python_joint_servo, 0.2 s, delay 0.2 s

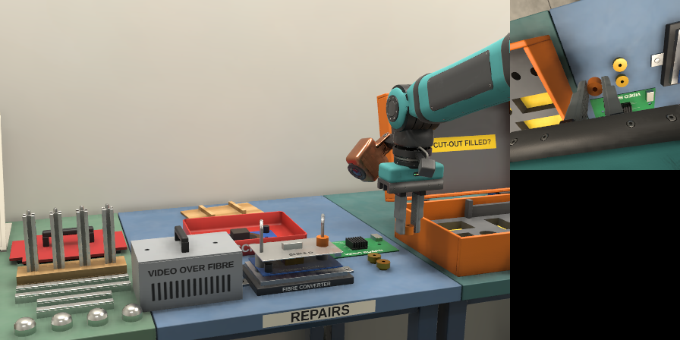R joints 13 -10 118 0 71 -3, 529 -107 80, 0 0 -100, 17 99 0, 21. Camera -357 670 454, 87 -45 -23, -46 -89 0
arm.servo_j([0.226, -0.172, 2.062, 0.001, 1.246, -0.053])
arm.gripper.move(0.021)

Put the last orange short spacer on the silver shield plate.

arm.servo_j([0.034, -0.175, 1.965, 0.001, 1.348, 0.138])
arm.gripper.move(0.000)
